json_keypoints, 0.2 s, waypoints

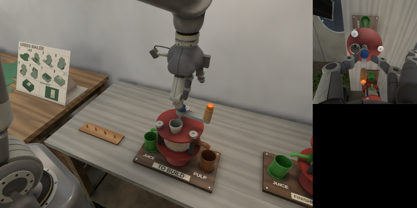R 507 -164 311, 0 0 -100, 97 24 0, 33, tips 0 -29 176, 30 121 160, 0 27 178, -30 121 160. Base. Camera 96 -404 658, 60 51 -61, 63 -78 -3
{"arm": {"points": [506.7, -163.8, 430.9, 480.7, -169.9, 310.9, 532.5, -157.2, 310.8], "thumb": [0.0, -29.5, 175.9], "index": [30.3, 120.9, 160.4], "middle": [0.0, 27.1, 178.2], "ring": [-30.3, 121.5, 159.9]}, "base": [0.0, 0.0, 0.000]}

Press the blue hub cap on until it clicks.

{"arm": {"points": [506.8, -163.8, 430.7, 481.8, -169.6, 310.7, 531.5, -157.4, 310.7], "thumb": [0.0, -27.0, 175.9], "index": [30.3, 124.1, 157.2], "middle": [0.0, 24.7, 178.1], "ring": [-30.3, 125.6, 155.9]}, "base": [0.1, 0.0, 0.000]}
